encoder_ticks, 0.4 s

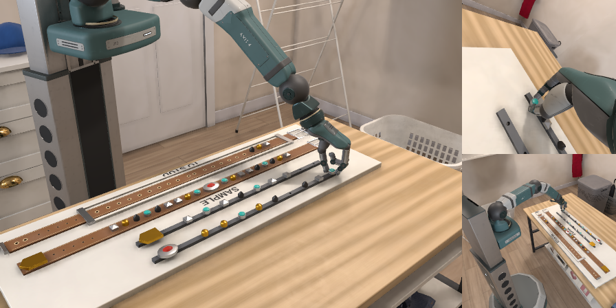R joints -5 81 53 8 0, 793 82 756, 1 0 -100, 100 9 1, 6, tips 15 31 125, 16 60 126, 7 44 73. Torso joints 682. Base. Camera 1165 -978 1382, -48 74 -47, 84 55 0
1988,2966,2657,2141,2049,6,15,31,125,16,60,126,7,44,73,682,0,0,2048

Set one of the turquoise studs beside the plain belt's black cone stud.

1989,2917,2720,2126,2048,0,15,37,124,16,54,125,7,44,69,682,0,0,2048
